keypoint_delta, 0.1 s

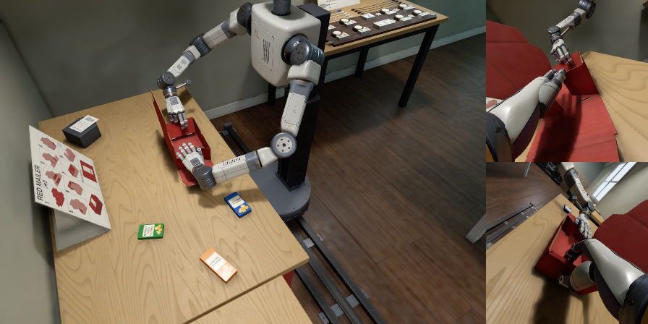R -307 986 1247, 9 97 -22, 40 -23 -89, 28, tips 16 29 124, 23 72 125, 7 72 125, -10 43 55, -22 41 52. L -225 1034 1019, -18 85 49, 46 52 -72, 29, tips 50 -105 75, 27 -143 97, 4 -154 102, -18 -145 97, -39 -122 86. Base. Camera 1041, -1 71 71, 100 1 0

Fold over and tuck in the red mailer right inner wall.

R492506509515495470510487481t500499500i500499500m500499500r500500499l500500500 L497519499513504493505500503t504506507i500500500m500500500r500501500l498503504 B500500500
